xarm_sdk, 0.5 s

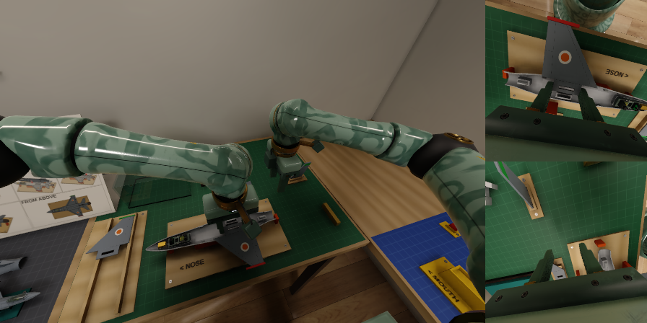R 481 -217 893, 0 0 -100, -100 1 0, 49. L 391 -57 875, 0 -1 -100, 0 100 -1, 49. Base. Camera 185 -23 1288, 70 -20 -68, -28 -96 0
right.set_servo_cartesian([481.2, -216.6, 892.7, -179.9, 0.2, -90.8])
right.set_gripper_position(382)
left.set_servo_cartesian([390.5, -56.6, 874.7, -179.6, 0.2, 179.9])
left.set_gripper_position(379)
base.move(0.0, 0.0, 0.0)

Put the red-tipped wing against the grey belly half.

right.set_servo_cartesian([481.2, -216.4, 892.8, -179.9, 0.2, -90.8])
left.set_servo_cartesian([391.1, -55.8, 864.0, -179.8, 0.5, 179.9])
left.set_gripper_position(342)
base.move(0.0, -0.1, 0.0)
